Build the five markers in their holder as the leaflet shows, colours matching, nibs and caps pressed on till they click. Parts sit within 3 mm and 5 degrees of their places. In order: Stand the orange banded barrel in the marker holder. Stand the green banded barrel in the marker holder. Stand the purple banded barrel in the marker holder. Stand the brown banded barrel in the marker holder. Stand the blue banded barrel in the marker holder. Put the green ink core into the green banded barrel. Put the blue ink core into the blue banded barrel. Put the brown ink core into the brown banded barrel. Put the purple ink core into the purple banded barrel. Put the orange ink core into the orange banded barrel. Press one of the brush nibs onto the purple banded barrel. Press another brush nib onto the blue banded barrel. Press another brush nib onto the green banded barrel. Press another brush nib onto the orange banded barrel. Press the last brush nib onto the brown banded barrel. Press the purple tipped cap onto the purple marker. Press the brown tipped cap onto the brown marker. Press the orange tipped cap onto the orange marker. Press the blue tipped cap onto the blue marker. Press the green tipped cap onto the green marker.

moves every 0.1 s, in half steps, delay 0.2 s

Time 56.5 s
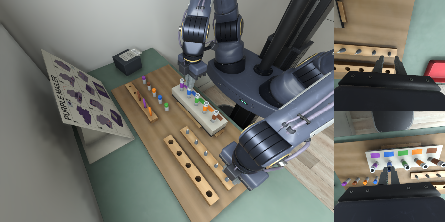C553 R520621371500600500555500416013e538521435 L546635284500600500555500416030e606534314

hold
R502496501
R495482502
R481468503
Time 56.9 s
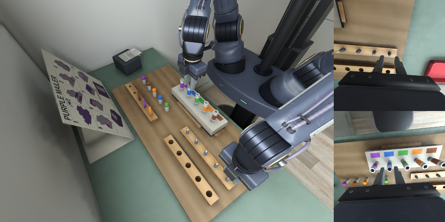C553 R520621371500600500555500416026e538521435 L546635284500600500555500416030e606534314

R446476506
R412494505
R392512505
R387520507
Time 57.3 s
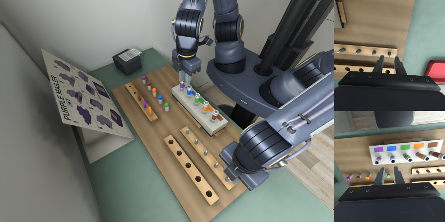C553 R512617371500600500555500416026e538521436 L546635284500600500555500416030e606534314

R384524508
R387524507
R389524506
R389524506
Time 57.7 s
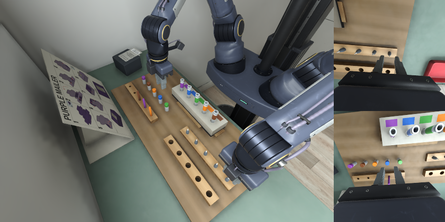C553 R488621372501600500555500417026e529527431 L546635284500600500555500416030e606534314

R406520507
R433514505
R466506503
R489502500
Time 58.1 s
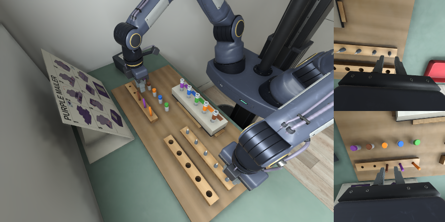C553 R467626373501600500555500416026e518535425 L546635284500600500555500416030e606534314

hold
R502498501
R502500501
R502512501
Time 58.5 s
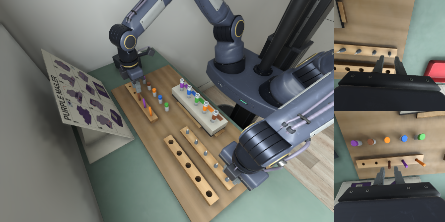C553 R464627373500600500555500417026e516538424 L546635284500600500555500416030e606534314

R502524501
R502522501
R502516501
hold
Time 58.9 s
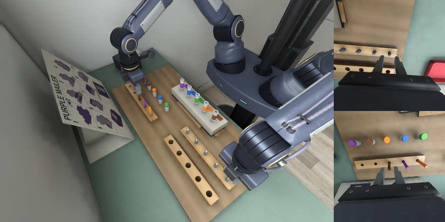C553 R464630373500600500555500416026e515538424 L546635284500600500555500416030e606534314

hold
hold
R502498501500500500474
hold
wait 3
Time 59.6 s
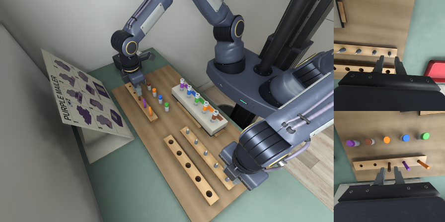C553 R464632373500600500555500416026e514539423 L546635284500600500555500416030e606534314

hold
hold
hold
R501486503
R501464503
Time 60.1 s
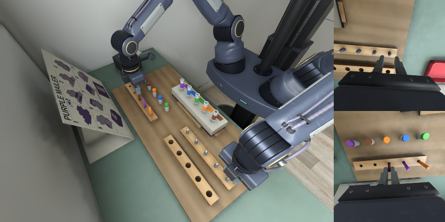C553 R464632373500600500555500416008e514539423 L546635284500600500555500416030e606534314

R504444500
R512432496
R533434488
R563448474e528474510
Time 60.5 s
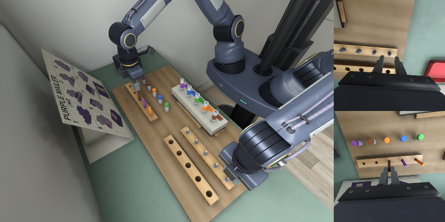C553 R465624373500600500555500416008e516537424 L546635284500600500555500416030e606534314

R585462462
R596468457
R600470457
R600474457
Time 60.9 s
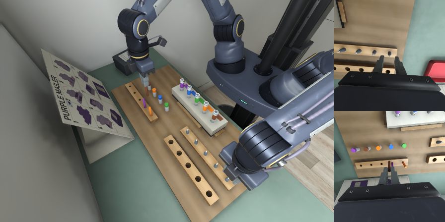C553 R478613367500600500555500416008e522531426 L546635284500600500555500416030e606534314

R600474457
R600474457
R600474457
R600474457
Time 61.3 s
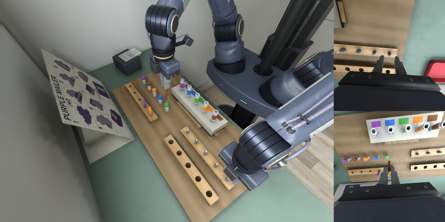C553 R499608357500600500555500416008e530527425 L546635284500600500555500416030e606534314

R600474457
R600476457
R600478457
R600482457
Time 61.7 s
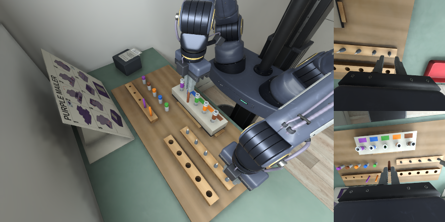C553 R520603348500600500555500416008e537524422 L546635284500600500555500416030e606534314

R587492462
R563508474
R539514484
R518510494
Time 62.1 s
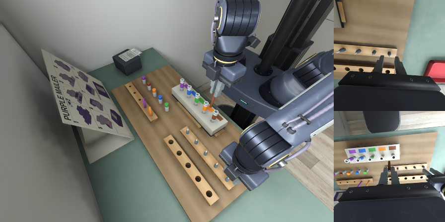C553 R539600339500600500555500416008e543523416 L546635284500600500555500416030e606534314

hold
hold
hold
hold
hold
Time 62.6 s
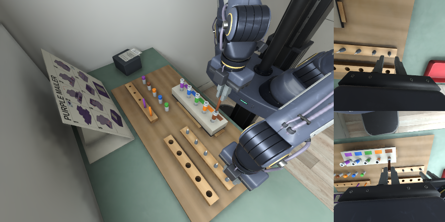C553 R542602338500600500555500416008e545524413 L546635284500600500555500416030e606534314

R500498504
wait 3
R501502503
R502508501
R502516501
R501526503
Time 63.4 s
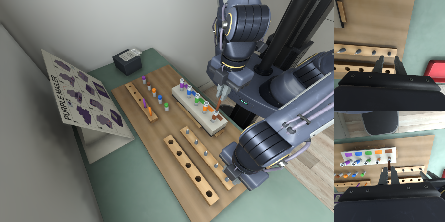C553 R542603338500600500555500416008e545524414 L546635284500600500555500416030e606534314

R499542502
R499556502
R501560503
R501554503
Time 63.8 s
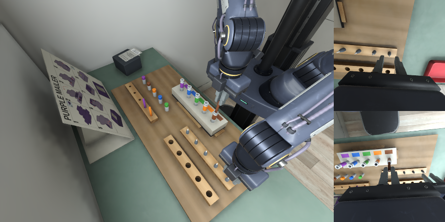C553 R542610338500600500555500417008e544525412 L546635284500600500555500416030e606534314

R501540503
R501526503
R501512503
hold
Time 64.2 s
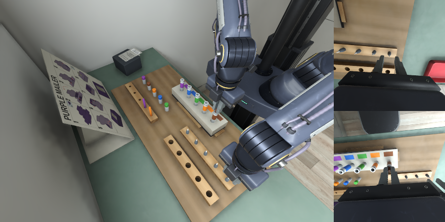C553 R542620338500600500555500416008e543527408 L546635284500600500555500416030e606534314

hold
hold
R501498503500500500518
hold
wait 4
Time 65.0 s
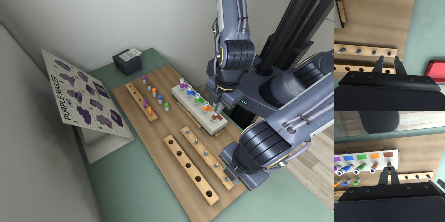C553 R542621338500600500555500416012e543527408 L546635284500600500555500416030e606534314

hold
hold
R495492502
R487480505
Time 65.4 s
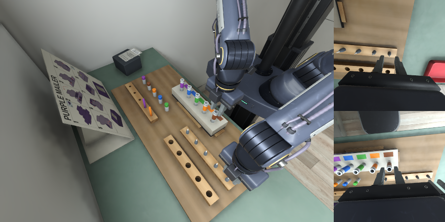C553 R542621338500600500555500416026e543527408 L546635284500600500555500416030e606534314

R463478515
R433486526
R408496534
R402504538
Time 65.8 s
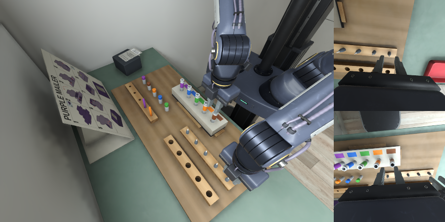C553 R537618339500600500555500417026e542526410 L546635284500600500555500416030e606534314

R400508539
R398510538
R398510538
R398510538
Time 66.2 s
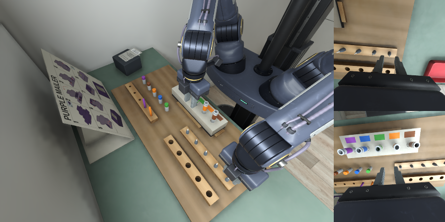C553 R516619347500600500555500416026e535527415 L546635284500600500555500416030e606534314

R400510537
R400510537
R400512537
R400514537
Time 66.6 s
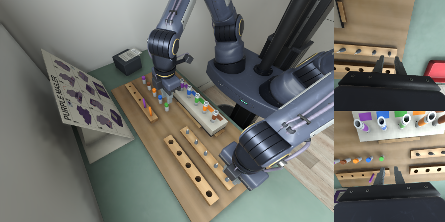C553 R494621354501600500555500416026e527531418 L546635284500600500555500416030e606534314

R413516533
R435520525
R462516514
hold
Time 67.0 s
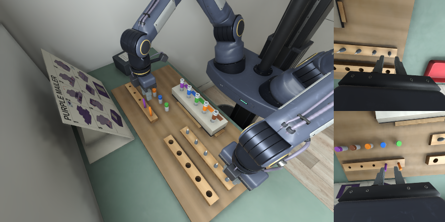C553 R475625361501600500555500416026e519536419 L546635284500600500555500416030e606534314

hold
hold
hold
hold
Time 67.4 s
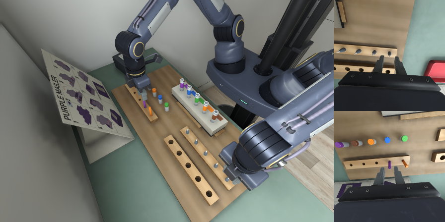C553 R471627362500600500555500416026e517538419 L546635284500600500555500416030e606534314

hold
R503498499
hold
R502498501
hold
R501500503
R501512503
R501524503
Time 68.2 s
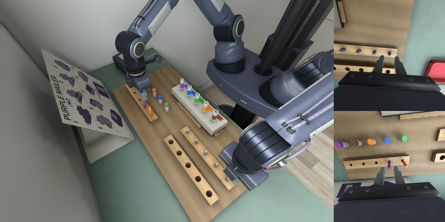C553 R472626362500600500555500416026e517538419 L546635284500600500555500416030e606534314

R502524501
R502518501
hold
hold
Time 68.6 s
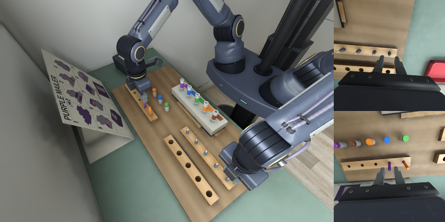C553 R472630362500600500555500416026e516539418 L546635284500600500555500416030e606534314

hold
R502498501497500501474
hold
R501498503500500500500
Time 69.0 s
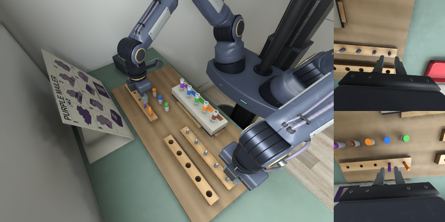C553 R472632362500600500555500416026e516539418 L546635284500600500555500416030e606534314

hold
hold
R502500501
R502488501
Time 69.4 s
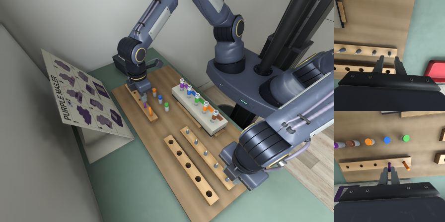C553 R472631362500600500555500416008e516539418 L546635284500600500555500416030e606534314

R502468501
R504444502
R508432506
R527430513
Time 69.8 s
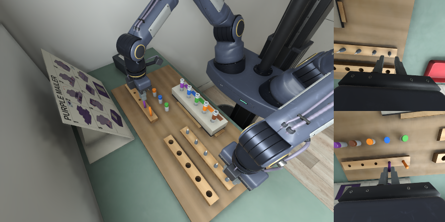C553 R472627362500600500555500416008e517538418 L546635284500600500555500416030e606534314

R554438527
R576446536
R587448540
R591454542
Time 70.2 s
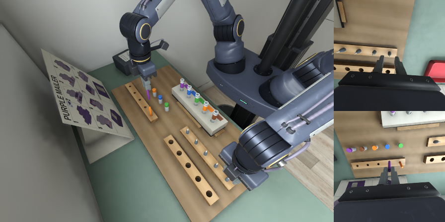C553 R479614365500600500555500416008e523532424 L546635284500600500555500416030e606534314

R588458543
R592462544
R593466543
R582478538
